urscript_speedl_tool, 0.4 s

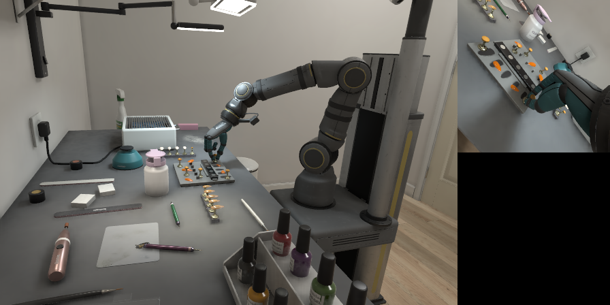R -30 315 909, 0 100 0, -90 0 -44, 0, tips 13 32 104, 14 47 105, 5 37 60. Base. Camera 1093, 1 31 95, 100 -4 0

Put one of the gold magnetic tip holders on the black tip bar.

speedl(in_tool([0.004, 0.031, -0.029, -0.04, -0.01, 0.07]), a=5)
rq_move(255)
set_thumb([0.000, 0.003, -0.001])
set_index([0.000, 0.000, 0.000])
set_middle([0.000, 0.000, -0.002])
set_base([0.000, 0.000, 0.000])
